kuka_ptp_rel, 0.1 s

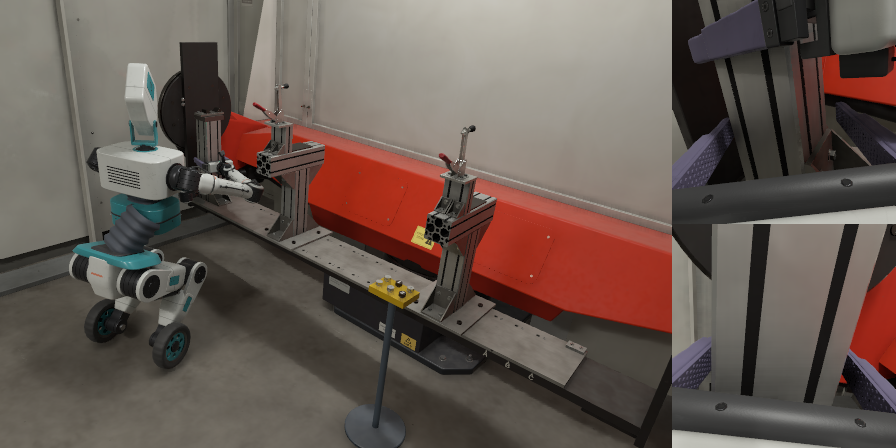R joints 66 30 -76 90 -39 4 -71, 613 87 221, 49 87 0, 87 -49 0, 128. L joints 45 14 -82 103 -45 -94 -95, 566 50 128, 98 18 2, 18 -98 0, 128. Torso joints 38. Base. Camera -1539 -1500 1043, 85 33 -41, 39 -92 7

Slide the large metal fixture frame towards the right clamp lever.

R: PTP_REL {A1 -0.14, A2 -0.14, A3 0.38, A4 -0.49, A5 -0.05, A6 0.49, A7 -0.13}
L: PTP_REL {A1 0.04, A2 -0.13, A3 0.03, A4 -0.20, A5 0.03, A6 0.07, A7 0.02}
